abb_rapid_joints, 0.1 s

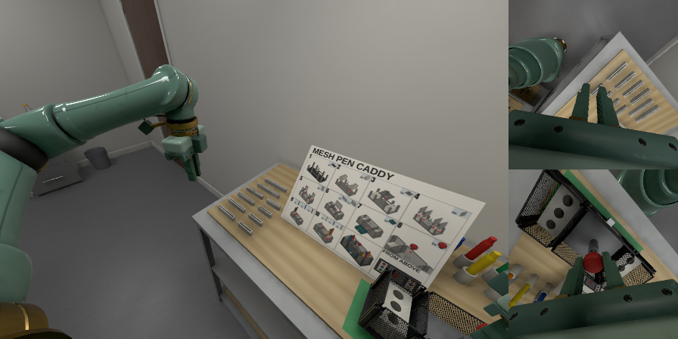R joints 126 65 -117 131 130 -100 58, 362 -277 189, -2 -1 -100, -58 82 0, 28. L joints 112 65 -87 109 149 -130 14, 431 331 279, 0 0 -100, 98 18 0, 13. Torso joints 333. Base. Camera 150 33 548, 76 33 -56, 39 -92 0
T_ROB_R: MoveAbsJ [125.5,64.9,-116.9,130.9,129.6,-99.9,58.1], vmax, fine, tool0;
T_ROB_R: g_MoveTo 28.5;
T_ROB_L: MoveAbsJ [112.3,65.1,-87.2,109.4,148.9,-130.2,13.6], vmax, fine, tool0;
T_ROB_L: g_MoveTo 12.8;
Set_torso [332.6];
Set_base [0.0,0.0,0.0];

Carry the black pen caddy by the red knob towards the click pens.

T_ROB_R: MoveAbsJ [125.6,65.4,-116.8,131.3,129.6,-100.2,57.6], vmax, fine, tool0;
T_ROB_R: g_MoveTo 0.5;
T_ROB_L: MoveAbsJ [112.3,65.2,-87.2,109.6,148.9,-130.2,13.6], vmax, fine, tool0;
Set_base [0.0,0.2,0.0];
